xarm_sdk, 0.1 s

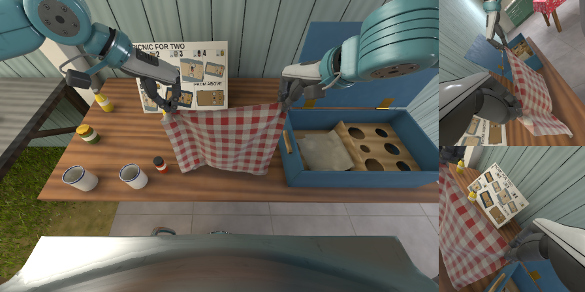R 416 -161 331, -1 0 -100, 95 30 -1, 0, tips 15 48 124, 23 54 127, 3 46 124. L 420 121 331, 0 0 -100, -28 96 0, 0, tips 17 -40 125, 22 -52 126, 5 -39 121. Base. Head 0 57. Camera 114 0 627, 54 0 -84, 0 -100 0
right.set_servo_cartesian([416.5, -160.8, 331.2, -179.7, -0.2, 107.7])
right.set_gripper_position(0)
right.move_thumb(14.9, 47.8, 124.3)
right.move_index(22.7, 53.6, 126.7)
right.move_middle(2.6, 46.0, 124.5)
left.set_servo_cartesian([419.7, 120.5, 331.1, 179.8, 0.2, -163.6])
left.set_gripper_position(0)
left.move_thumb(17.3, -39.6, 124.6)
left.move_index(22.1, -52.2, 126.1)
left.move_middle(5.1, -38.7, 121.1)
base.move(0.0, 0.0, 0.0)
head.move(0.0, 57.4)

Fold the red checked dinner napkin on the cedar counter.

right.set_servo_cartesian([453.5, -160.8, 306.2, -179.8, -0.1, 107.7])
right.set_gripper_position(5)
right.move_thumb(18.9, 79.8, 107.1)
right.move_index(18.5, 26.9, 113.6)
right.move_middle(5.2, 37.4, 118.7)
left.set_servo_cartesian([455.8, 120.5, 306.1, 179.8, 0.3, -163.6])
left.move_thumb(19.0, -72.2, 108.2)
left.move_index(18.4, -29.1, 114.4)
left.move_middle(4.9, -36.5, 119.7)
base.move(0.0, -0.1, 0.0)
head.move(-0.2, 57.2)
